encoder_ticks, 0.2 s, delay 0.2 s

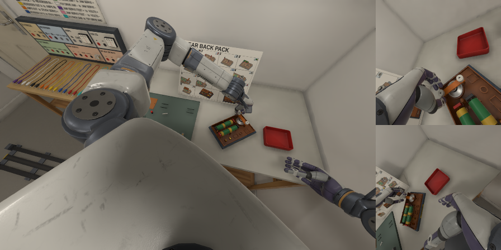R joints 46 69 -70 120 -98 35 -92, 443 -135 147, -18 89 -41, 79 -11 -60, 96, tips 15 -12 123, 21 106 124, 4 106 125, -13 107 122, -28 104 102. L joints 85 43 -113 102 44 -41 62, 572 149 71, 0 0 -100, -93 37 1, 24, tips 15 -27 124, 24 -66 125, 6 -66 125, -10 -40 60, -21 -40 55. Torso joints 756. Base. Head 47 60. Camera 94 49 630, 33 36 -87, 74 -68 0
2576,2832,1252,3418,930,2443,999,96,15,-12,123,21,106,124,4,106,125,-13,107,122,-28,104,102,3016,2542,757,3209,2552,1586,2757,24,15,-27,124,24,-66,125,6,-66,125,-10,-40,60,-21,-40,55,756,0,0,2048,2587,2736

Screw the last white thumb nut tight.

2576,2832,1252,3417,930,2442,998,96,15,-12,123,21,106,124,4,106,125,-13,107,122,-28,104,102,2942,2460,850,3216,2464,1220,3175,24,15,-27,124,24,-66,125,7,-67,125,-10,-41,63,-21,-39,58,756,0,0,2048,2586,2736
